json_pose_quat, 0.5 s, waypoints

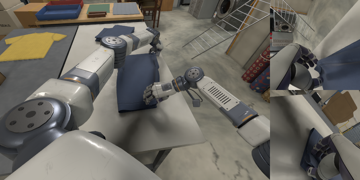R 431 224 26, -12 33 -93, -75 58 31, 32, tips 15 23 124, 21 70 126, 4 71 125, -12 71 122, -28 73 109. L 796 480 27, 15 54 -83, -90 41 11, 33, tips 14 -23 124, 21 -71 125, 4 -70 125, -13 -71 121, -27 -73 109. Base. Head 41 49. Camera 109 51 520, 50 44 -75, 66 -75 0
{"right": {"position": [0.431, 0.224, 0.026], "rotation": [0.015, -0.422, 0.889, 0.180], "gripper": 0.032, "thumb": [0.015, 0.023, 0.124], "index": [0.021, 0.070, 0.126], "middle": [0.004, 0.071, 0.125], "ring": [-0.012, 0.071, 0.122], "little": [-0.028, 0.073, 0.109]}, "left": {"position": [0.796, 0.480, 0.027], "rotation": [0.214, -0.504, 0.813, 0.198], "gripper": 0.033, "thumb": [0.014, -0.023, 0.124], "index": [0.021, -0.071, 0.125], "middle": [0.004, -0.070, 0.125], "ring": [-0.013, -0.071, 0.121], "little": [-0.027, -0.073, 0.109]}, "base": [0.000, 0.000, 0.000], "head": [0.721, 0.849]}

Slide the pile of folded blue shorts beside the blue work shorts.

{"right": {"position": [0.444, 0.191, 0.107], "rotation": [0.039, -0.424, 0.894, 0.137], "gripper": 0.033, "ring": [-0.013, 0.071, 0.122]}, "left": {"position": [0.790, 0.457, 0.102], "rotation": [0.221, -0.509, 0.812, 0.183], "middle": [0.004, -0.071, 0.125]}}
